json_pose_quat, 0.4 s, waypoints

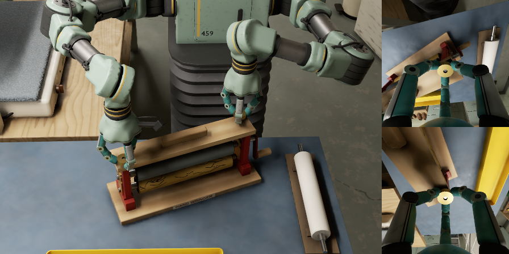R 578 -269 195, 0 0 -100, 83 -56 0, 24, tips 0 -20 146, 18 10 146, -17 11 145. L 421 25 195, 0 0 -100, -32 95 0, 24, tips 0 20 146, 17 -10 145, -17 -11 146. Base. Camera 1487 -144 1148, -73 3 -68, 3 100 1
{"right": {"position": [0.578, -0.269, 0.195], "rotation": [0.001, -0.884, -0.468, -0.002], "gripper": 0.024, "thumb": [0.000, -0.020, 0.146], "index": [0.018, 0.010, 0.146], "middle": [-0.017, 0.011, 0.145]}, "left": {"position": [0.421, 0.025, 0.195], "rotation": [0.001, 0.163, -0.987, -0.001], "gripper": 0.024, "thumb": [0.000, 0.020, 0.146], "index": [0.017, -0.010, 0.145], "middle": [-0.017, -0.011, 0.146]}, "base": [0.000, 0.000, 0.000]}

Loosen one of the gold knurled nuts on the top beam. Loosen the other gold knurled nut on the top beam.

{"right": {"position": [0.577, -0.270, 0.195], "rotation": [0.001, -0.952, -0.306, -0.002], "gripper": 0.033, "thumb": [0.000, -0.025, 0.146], "index": [0.021, 0.013, 0.147], "middle": [-0.022, 0.013, 0.146]}, "left": {"position": [0.421, 0.026, 0.196], "rotation": [-0.001, -0.011, -1.000, -0.001], "gripper": 0.033, "thumb": [0.000, 0.025, 0.145], "index": [0.021, -0.013, 0.145], "middle": [-0.022, -0.014, 0.145]}}
